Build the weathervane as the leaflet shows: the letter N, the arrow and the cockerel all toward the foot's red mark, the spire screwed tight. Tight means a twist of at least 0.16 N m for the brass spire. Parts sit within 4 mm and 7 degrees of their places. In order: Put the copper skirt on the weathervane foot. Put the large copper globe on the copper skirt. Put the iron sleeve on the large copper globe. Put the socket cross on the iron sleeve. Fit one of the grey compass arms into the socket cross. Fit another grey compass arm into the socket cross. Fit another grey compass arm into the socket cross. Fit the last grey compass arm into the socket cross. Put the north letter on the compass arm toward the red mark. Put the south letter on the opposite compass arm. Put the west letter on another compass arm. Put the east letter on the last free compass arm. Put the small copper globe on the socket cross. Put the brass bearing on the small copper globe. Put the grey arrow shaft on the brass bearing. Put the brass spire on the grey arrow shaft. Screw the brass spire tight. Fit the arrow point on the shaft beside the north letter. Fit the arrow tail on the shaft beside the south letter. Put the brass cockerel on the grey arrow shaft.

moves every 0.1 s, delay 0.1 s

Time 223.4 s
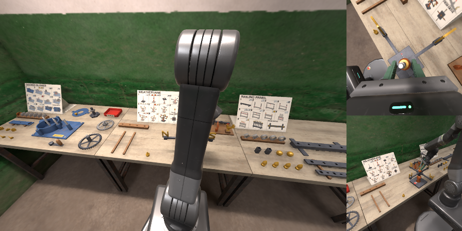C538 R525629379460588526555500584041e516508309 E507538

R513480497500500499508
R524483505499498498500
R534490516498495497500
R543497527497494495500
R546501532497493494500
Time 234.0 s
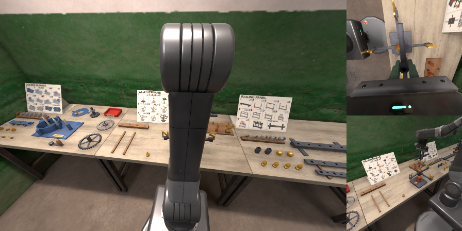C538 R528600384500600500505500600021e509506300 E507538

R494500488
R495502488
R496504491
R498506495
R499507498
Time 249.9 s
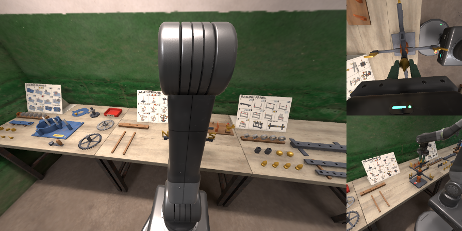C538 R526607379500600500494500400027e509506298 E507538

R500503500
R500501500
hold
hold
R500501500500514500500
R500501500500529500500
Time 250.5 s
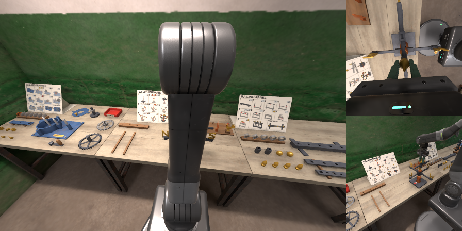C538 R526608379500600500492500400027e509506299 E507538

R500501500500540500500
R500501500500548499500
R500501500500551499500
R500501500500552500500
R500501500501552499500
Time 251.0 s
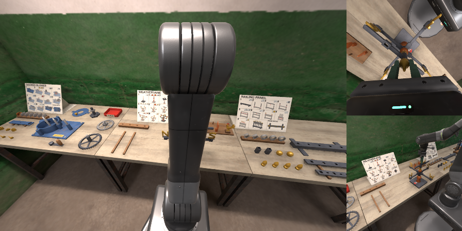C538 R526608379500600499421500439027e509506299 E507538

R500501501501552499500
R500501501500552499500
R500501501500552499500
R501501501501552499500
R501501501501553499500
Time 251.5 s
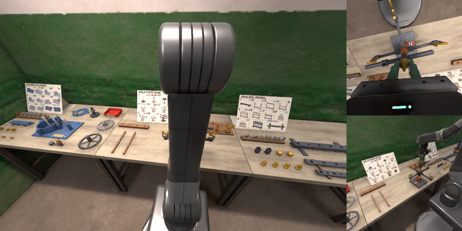C538 R526608379500600499405500531027e509506300 E507538

R501501501501553499500
R501501501500552499500
R501501500500552499500
R501501500500552499500
R501501500500552499500
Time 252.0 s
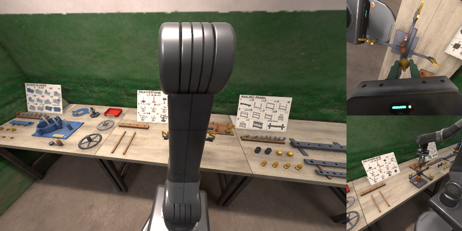C538 R526608379500600499474501597027e509506299 E507538

R501501500500552499500
R501501500500552499500
R501501500500552499500
R501501500500552499500
R501501500500551499514
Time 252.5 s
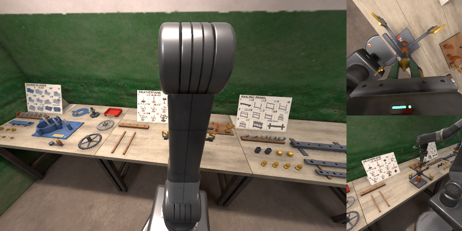C538 R526608379500600499565501576027e509506299 E507538

R501501499500544499511
R501501499500535499500
R501501500500520499500
R500500500
R500499500500501500500
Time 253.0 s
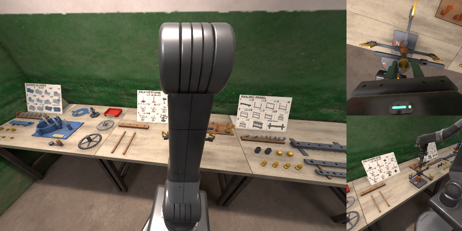C538 R526609379500600499597500524038e509506299 E507538

R500499499
hold
hold
hold
R500500500500486500500
R500500500500471500500
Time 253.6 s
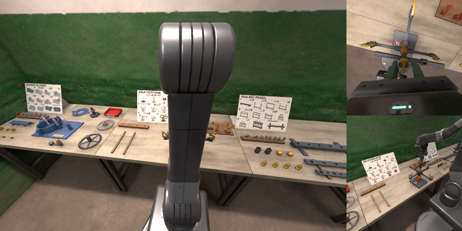C538 R526609379500600499597500526038e509506299 E507538

R500499500500459500500
R500499499500450500500
R500500499500446501500
R500500499500445501500
R500500500500446500500
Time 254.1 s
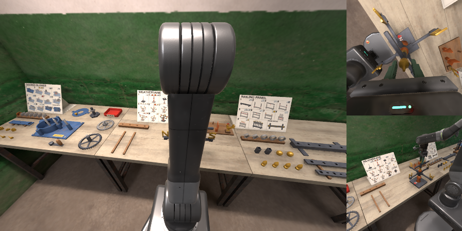C538 R526609379500600500542500591038e509506299 E507538

R500500500500446500500
R500500499499445500500
R500499499499445500500
R500499500500446501500
R500500500500446501500
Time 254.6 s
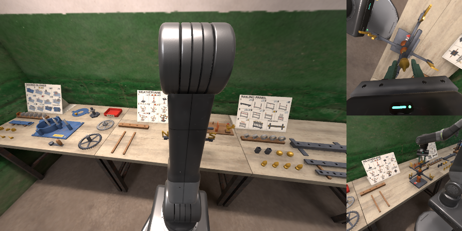C538 R526609379501600499451501587038e509506299 E507538

R500500499500446500500
R500500499500445500500
R500499500499445500500
R500500500499446500500
R500500500500446500500
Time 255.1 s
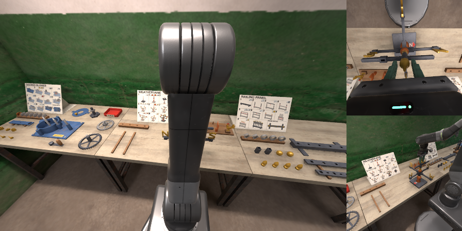C538 R526609379501600499400501492038e509506299 E507538

R500500499500446501500
R500499499500445500500
R500499499500445500500
R499500499500446500500
R500500500500446500500
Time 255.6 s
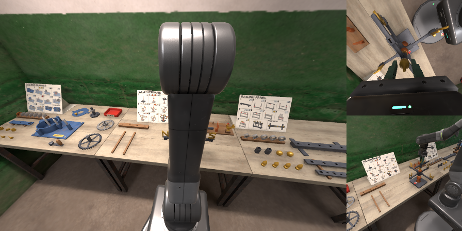C538 R526609379501600499456500410038e509506299 E507538

R500500500499445500500
R500500500499445500500
R500499500500446501500
R500499499500448501476
R500500499500455500500
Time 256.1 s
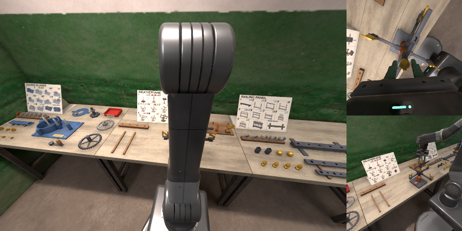C538 R526609379500600499555499416038e509506299 E507538

R500500499500465500500
R500499499500480500500
R500499500500496500500
R500500499500513500500
R500500499500528500500
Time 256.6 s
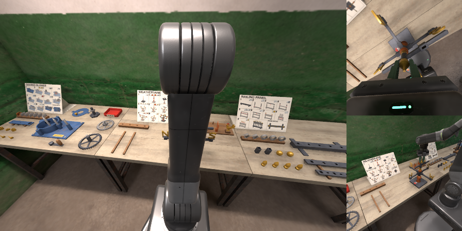C538 R526609379501600499582499443027e509506299 E507538

R500500500500542500500
R500500500500551500500
R500500500500553499500
R500500500500554499500
R500500500501555499500
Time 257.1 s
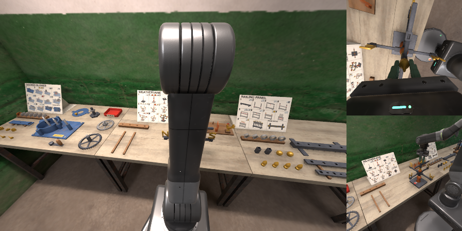C538 R526609379501600499511499401027e509506300 E507538

R500500500501555499500
R500500500500554500500
R500500500501554500500
R500500500501554499500
R500500500500555499500
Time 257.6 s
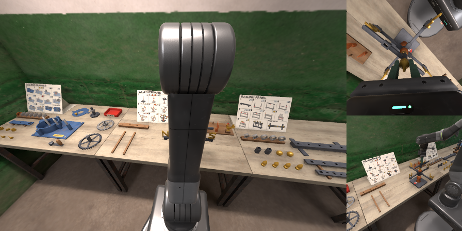C538 R526609379500600499420500440027e509506299 E507538

R500500500500555499500
R500500500501554499500
R501500500501554499500
R501500500500555499500
R501500500500555499500
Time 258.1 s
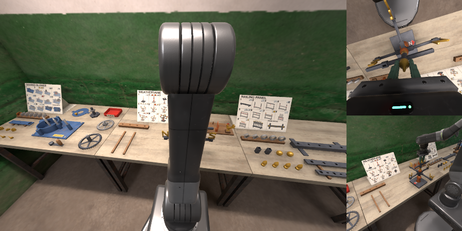C538 R526609379500600499408500539027e509506299 E507538

R501500500500554499500
R501500500500554499500
R501500500500555499500
R501500500500555499500
R501500500500554499500
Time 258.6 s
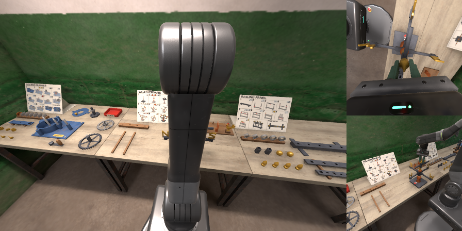C538 R526609379500600499487501599027e509506299 E507538

R501500500500554499500
R501500500500555499500
R501500500500555499500
R501500500500553499514
R501500500501545499511
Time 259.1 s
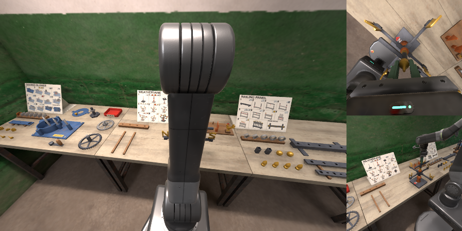C538 R526609379500600499579501562027e509506300 E507538

R501500500501535499500
R501500499500520499500
R500500499
hold
hold
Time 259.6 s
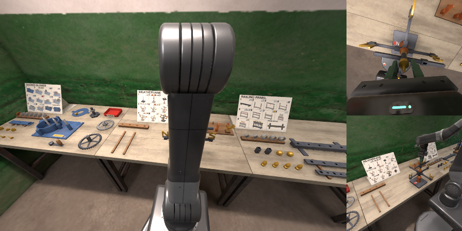C538 R526609379501600499597500523038e509506300 E507538

hold
hold
R500499500500486500500
R500499500500471501500
R500500499500458501500
R500500499500450500500
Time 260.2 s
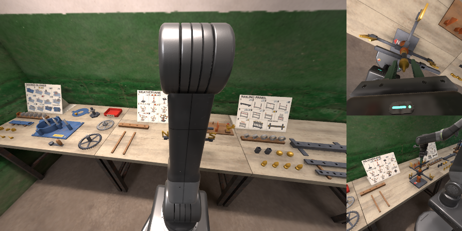C538 R526609379500600499586500551038e509506300 E507538

R500500500500446500500
R500500500500445500500
R500500499500446501500
R500499499499446501500
R500499500499446500500
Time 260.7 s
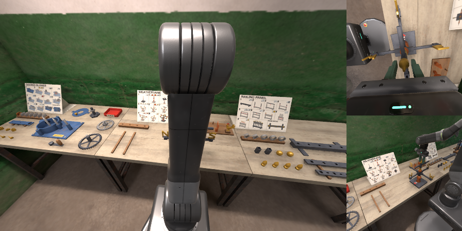C538 R526609379500600500502500600038e509506299 E507538

R500500500500445500500
R500500499500445501500
R500499499500446501500
R500499500500446500500
R500500500500445500500
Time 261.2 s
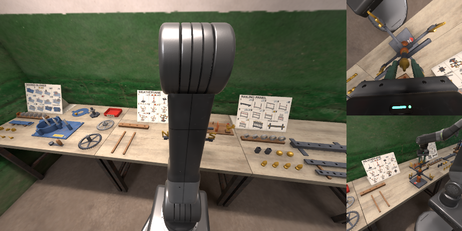C538 R526609379500600499420500561038e509506299 E507538

R500500499500445500500
R500500499500446500500
R500500499499446500500
R500500500499445500500
R500499500500445500500
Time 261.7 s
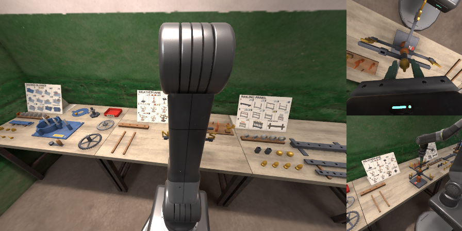C538 R526609379501600499412500453038e509506299 E507538

R500499499500446501500
R500500499500446501500
R500500500500445500500
R500500500500445500500
R500500499500446500500
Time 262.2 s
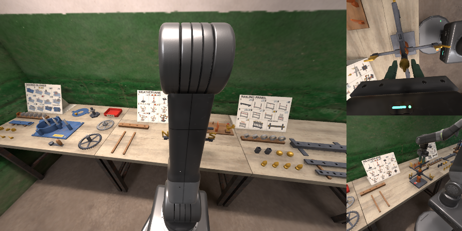C538 R526609379500600499497499400038e509506299 E507538

R500499499500446500500
R500499500500447500476
R500500500500455500500
R500500500500465500500
R500499499500480500500
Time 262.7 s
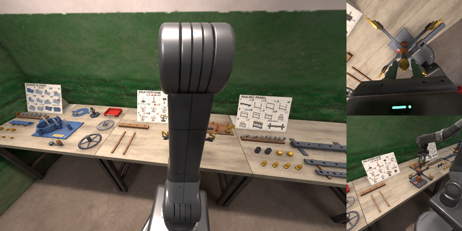C538 R526609379501600500578499438027e509506299 E507538

R500499499500496500500
R500499499500514500500
R500499499500528500500
R500499499500541500500
R500499499500550500500
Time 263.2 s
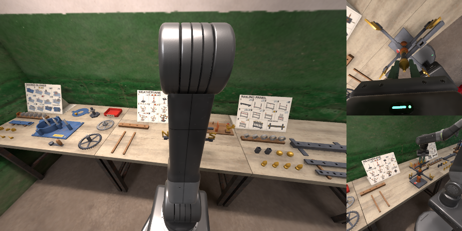C538 R526609379501600499566499425026e509506299 E507538

R500499500500554500500
R500499500500555499500
R500499500500554499500
R500499500500554499500
R500499500500555499500
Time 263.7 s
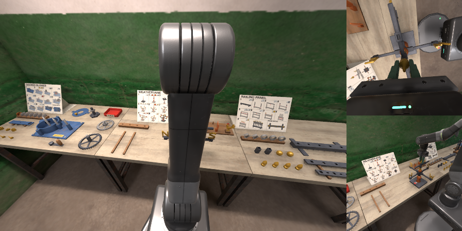C538 R526609379500600499470499405026e509506300 E507538

R500499500501555499500
R500499500501554500500
R500499500501554500500
R500499500501555499500
R500500500501555499500
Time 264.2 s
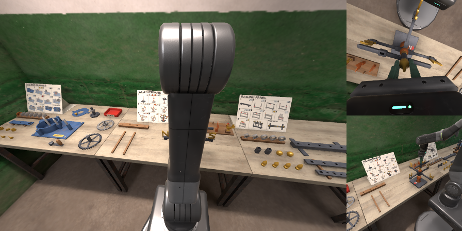C538 R526609378500600499403500478026e509506300 E507538

R501500501501554499500
R501500501500554499500
R501500500500555499500
R501500500500555499500
R501500500500554498500
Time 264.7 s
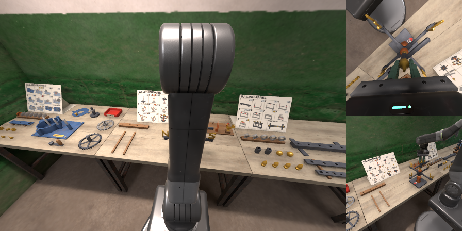C538 R526609379499600499431500573026e509506300 E507538

R501500500500554498500
R501500500500555499500
R501500500500555499500
R501500500500554499500
R501500500500554499500
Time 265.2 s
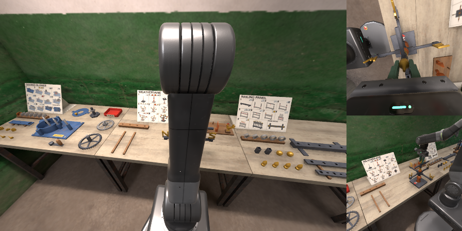C538 R526609379500600500528500596026e509506300 E507538

R501500500500554499500
R501500500500553499514
R501500499500546499512
R501500499500535499500
R501499499499519499500
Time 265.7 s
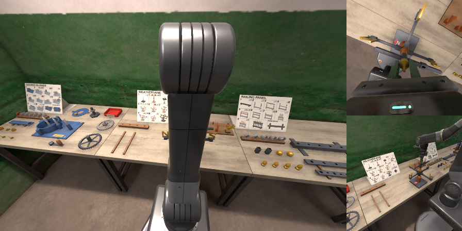C538 R526609379500600500592500540026e509506299 E507538

R501499499499506499500
R500500500
hold
hold
hold
R500500499500486500500
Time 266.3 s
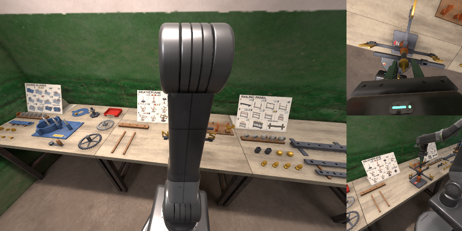C538 R526609379501600499597500524038e509506300 E507538

R500500499500471500500
R500499500500459501500
R500499500500450501500
R500500499500446500500
R500500499500446500500
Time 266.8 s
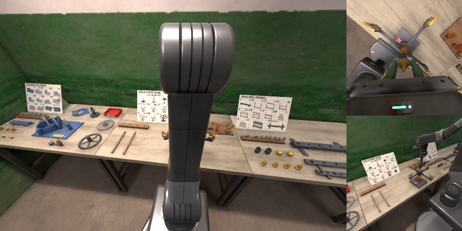C538 R526609379500600499567500574038e509506300 E507538

R500500500500446501500
R500500500500445501500
R500499499500445500500
R500499499499446500500
R500500499499446500500
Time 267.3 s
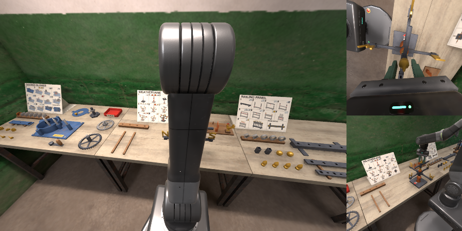C538 R526609379500600500470500595038e509506299 E507538

R500500500500446500500
R500499500500446501500
R500500499499445501500
R500500500500445500500
R500500500500446500500
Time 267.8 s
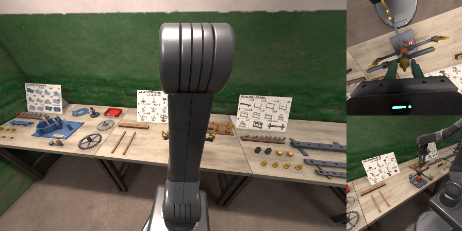C538 R526609379500600499403500523038e509506300 E507538

R500499499500446500500
R500499499500446500500
R500500499500445500500
R500500500499445500500
R500500500499446500500
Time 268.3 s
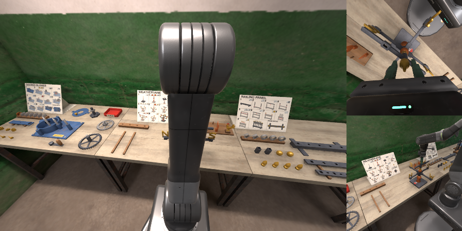C538 R526609379501600500431500428038e509506299 E507538

R500500500500446501500
R500499499500446501500
R500499499500446500500
R500500499500445500500
R500500500500447500476
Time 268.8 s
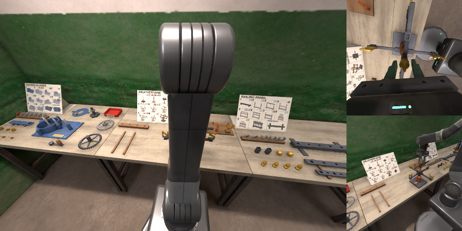C538 R526609379501600499526499404038e509506300 E507538

R500500500500455501500
R500499500500465501500
R500499499500480500500
R500500499500496500500
R500500499500514500500
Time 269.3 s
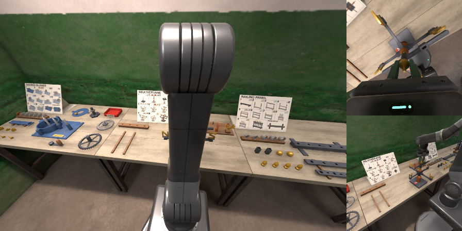C538 R526609379500600499584499446027e509506300 E507538

R500500499500529499500
R500500499500541499500
R500500499500550500500
R500500499500554500500
R499500499500554499500
